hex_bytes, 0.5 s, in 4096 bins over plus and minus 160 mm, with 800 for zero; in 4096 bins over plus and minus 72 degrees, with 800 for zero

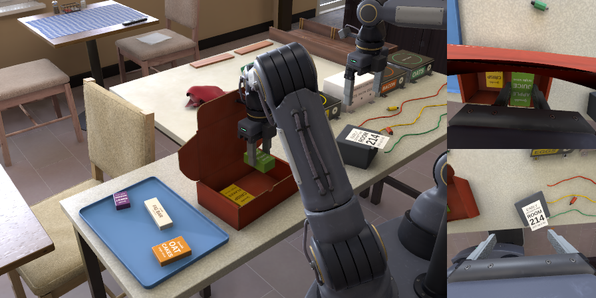R 355 543 1126, 0 100 0, 79 0 62, 110. L 74 666 1019, 0 100 0, 73 0 68, 41. Base. Camera 776, -2 53 85, 100 3 0

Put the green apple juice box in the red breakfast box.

7FE7FC7FE800800800000800804A93800800800A1F800800800
